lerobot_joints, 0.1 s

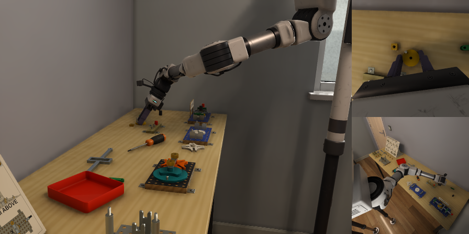R joints -51 73 104 89 139 72 -85, 856 105 16, 41 29 -86, 58 -82 0, 43. Torso joints 621. Base. Camera 108 1233 350, 45 -87 -23, -89 -46 3
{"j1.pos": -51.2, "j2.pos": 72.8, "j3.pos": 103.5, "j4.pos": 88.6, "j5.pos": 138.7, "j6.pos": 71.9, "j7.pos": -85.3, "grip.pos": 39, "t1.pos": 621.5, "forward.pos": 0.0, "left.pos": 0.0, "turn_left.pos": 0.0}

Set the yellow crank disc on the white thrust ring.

{"j1.pos": -51.4, "j2.pos": 73.1, "j3.pos": 103.5, "j4.pos": 88.9, "j5.pos": 138.2, "j6.pos": 72.2, "j7.pos": -84.8, "grip.pos": 30, "t1.pos": 621.5, "forward.pos": -0.3, "left.pos": 0.2, "turn_left.pos": 0.0}
